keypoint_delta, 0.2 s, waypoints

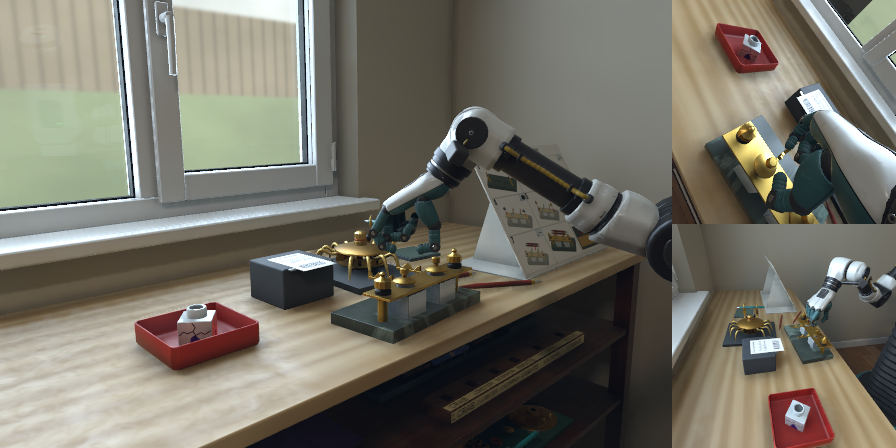R 109 204 837, 0 100 0, -95 0 30, 19, tips 17 22 106, 17 69 107, 6 44 74, -10 40 66, -21 39 59. Base. Camera 317, 0 18 98, 100 2 0

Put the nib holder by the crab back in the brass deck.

R508492517494500498505500499t500504500i500496500m500500501r499500500l500500501 B500500500
